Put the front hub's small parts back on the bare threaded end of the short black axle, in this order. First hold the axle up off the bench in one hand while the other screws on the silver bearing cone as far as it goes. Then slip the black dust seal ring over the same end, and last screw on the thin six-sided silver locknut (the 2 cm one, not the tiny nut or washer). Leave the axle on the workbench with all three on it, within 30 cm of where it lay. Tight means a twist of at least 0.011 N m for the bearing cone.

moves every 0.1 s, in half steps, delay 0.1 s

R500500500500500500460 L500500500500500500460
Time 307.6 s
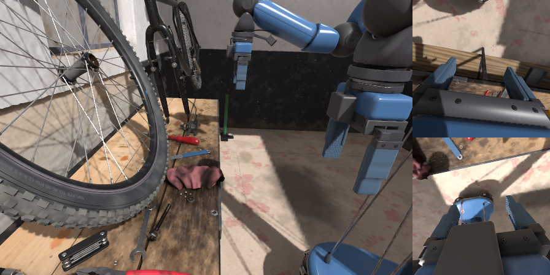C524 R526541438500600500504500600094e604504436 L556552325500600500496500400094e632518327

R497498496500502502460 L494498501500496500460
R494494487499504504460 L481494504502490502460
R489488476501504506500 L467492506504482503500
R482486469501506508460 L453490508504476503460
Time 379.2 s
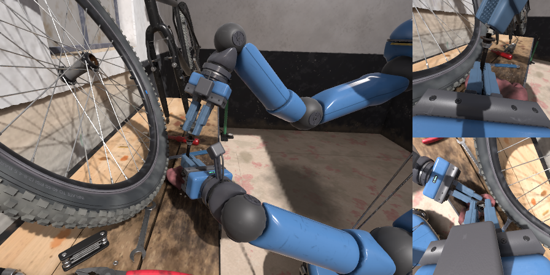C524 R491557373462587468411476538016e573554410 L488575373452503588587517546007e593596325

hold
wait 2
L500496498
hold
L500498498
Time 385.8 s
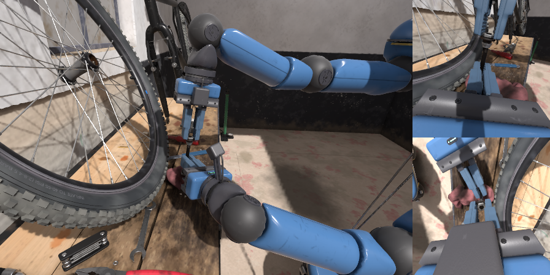C524 R490560373486599489402485485017e571525405 L488575372452504588587517547007e592596324

R500500500485604488500
R500500500485604488500
R502500500485602488500
R502500500485604488500
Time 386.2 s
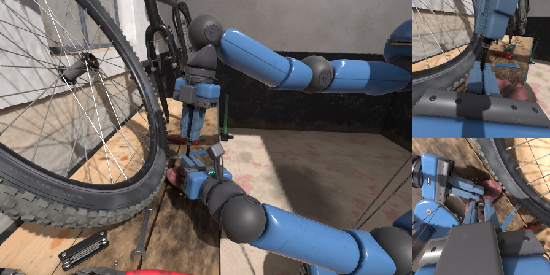C524 R490560373486598489426497567017e571526405 L488575372452504588587517546007e592596324

R502500500485604490500
R502500498485602490500
R502500498485602488500
R502500498485604488500
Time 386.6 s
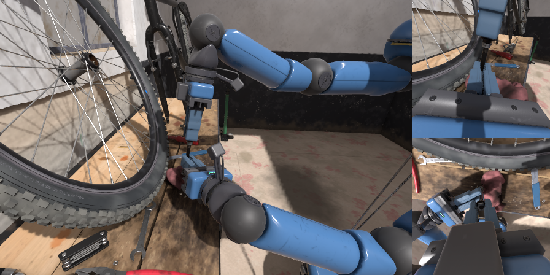C524 R490560373485598489485508599017e571527405 L488575372452503588587517546007e593596324

R502500500485604488500
R502500500485604488500
R500500500485604488500
R502498498485602490500
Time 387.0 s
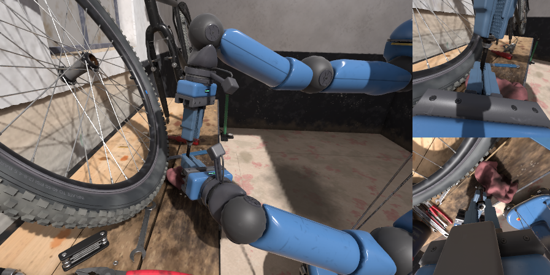C524 R490560373486599490560516578017e571525405 L488575372452503588587517546007e593596324

R502498498485602490500
R502500498485604488500
R500500498483604488500
R500500500485602490500
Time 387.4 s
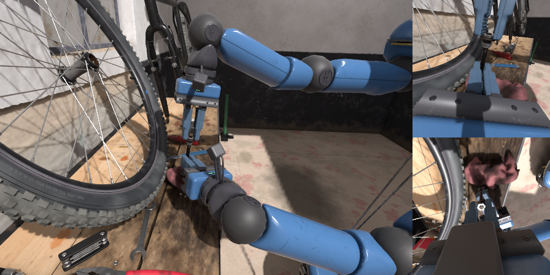C524 R490560373487599490598515511017e571525404 L488575372452503588587517547007e593596324

R500498500485604490500
R502498498485604490500
R502498498485596490500
R500500498491560493500
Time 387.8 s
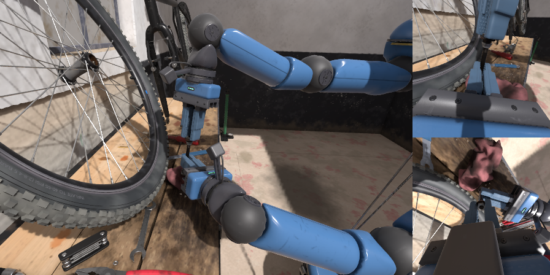C524 R491560373486599490578504437017e571525405 L488574372452503588587517547007e592596324

hold
hold
R500498500500500500500
hold
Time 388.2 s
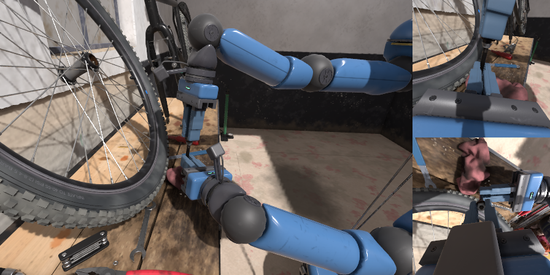C524 R490560373487599489558499419017e571524405 L488575372452503588587517547007e593596324

hold
R502500500500500502509
hold
hold
